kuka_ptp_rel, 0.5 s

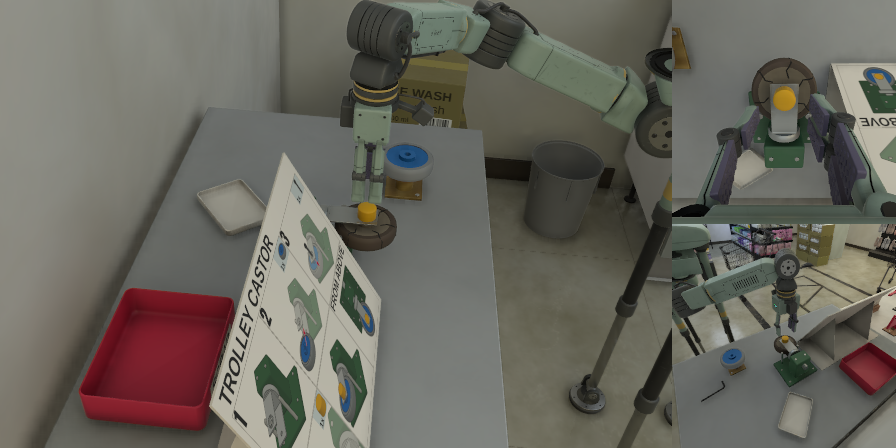R joints 4 110 -78 66 -75 108 -116, 728 311 989, 0 0 -100, -5 100 0, 52. Torso joints 563. Base. Camera 650 1235 1653, 10 -77 -63, -99 -16 3

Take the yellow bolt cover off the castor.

PTP_REL {A1 2.04, A2 -3.34, A3 -1.35, A4 5.34, A5 -1.37, A6 -3.50, A7 2.10}
